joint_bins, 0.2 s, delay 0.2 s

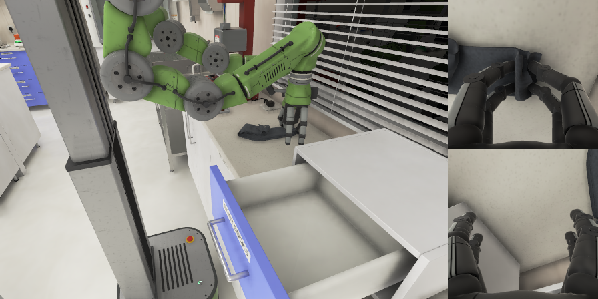R joints -1 -15 67 65 107 162 46, 480 -190 1028, 0 0 -100, 46 89 0, 126, tips 19 -74 147, 18 74 147, -18 74 146, -18 -74 146. L joints -19 37 16 38 144 110 -18, 616 15 917, 0 0 -100, 100 -1 0, 13, tips 18 14 147, 18 -16 146, -18 -16 146, -18 16 147. Torso joints 822. Base. Camera 76 -756 1367, 26 81 -52, 95 -31 -2

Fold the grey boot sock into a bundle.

128 128 128 128 128 128 128 254 128 128 128 128 128 128 128 128 128 128 128 128 128 125 130 130 127 130 127 0 128 126 128 128 130 128 128 130 128 128 126 128 128 128 128 128
